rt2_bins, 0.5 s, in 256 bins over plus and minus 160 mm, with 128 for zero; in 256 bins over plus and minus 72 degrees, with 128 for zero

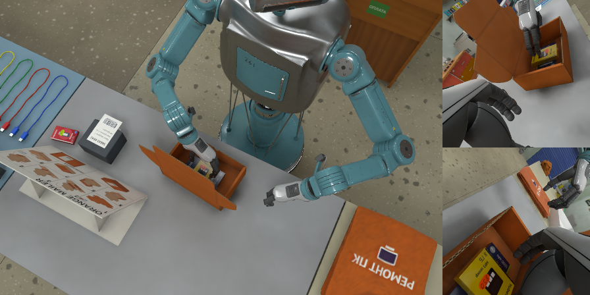R 496 -5 925, 24 0 -97, 0 100 0, 72, tips 15 4 125, 21 90 126, 4 90 126. L 468 279 978, -1 0 -100, -64 77 1, 54, tips 15 -12 125, 21 -81 126, 4 -81 125. Base. Camera 835 305 2170, -32 -22 -92, -54 84 -1

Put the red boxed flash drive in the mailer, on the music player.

0 132 35 152 130 127 110 48 128 128 128 128 128 128 128 128 128 128 128 128 128 128 128 112 128 128 128 128 128 128 128 128 128 128 128 128
